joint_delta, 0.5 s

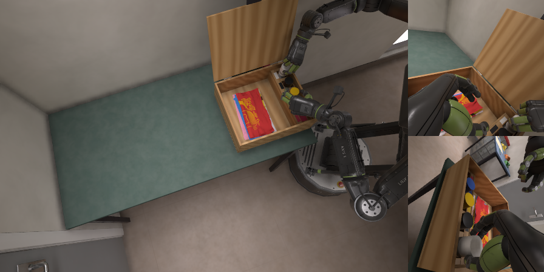R joints 65 36 -70 85 96 -58 -73, 538 -81 142, 35 9 -93, -24 97 1, 34, tips 15 21 125, 24 70 125, 6 71 125, -10 43 56, -22 42 51. L joints 46 57 -54 127 33 -50 110, 492 106 253, 25 -77 -59, -95 -31 1, 46, tips 15 -17 125, 24 -77 125, 6 -77 125, -10 -40 66, -21 -39 59. Torso joints 471. Base. Camera 648 696 1194, 13 -30 -95, -95 -32 -3

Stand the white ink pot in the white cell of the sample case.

R498499482492507518488486t501515497i499493499m500494498r500500500l500500500 L499500500500499501500499t500500500i500500500m500501500r500500500l499499499 B500500500
